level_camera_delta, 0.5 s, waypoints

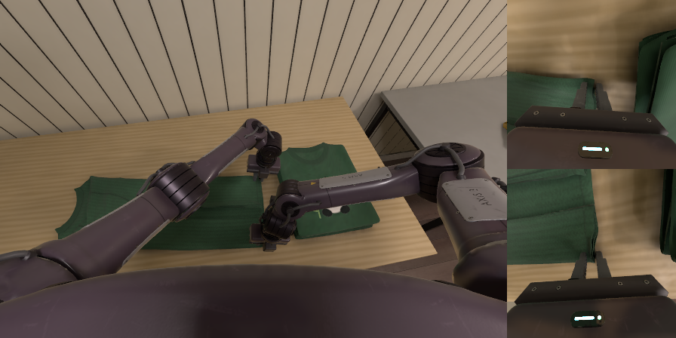R 28 719 165, -17 99 0, 99 17 0, 17. L 18 719 406, -16 99 0, 99 16 0, 17. Base. Head 0 58. Camera 734, 0 85 53, 100 0 0

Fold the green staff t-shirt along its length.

R494502500500500506487 L494501500501500507488 B500500500 E499500
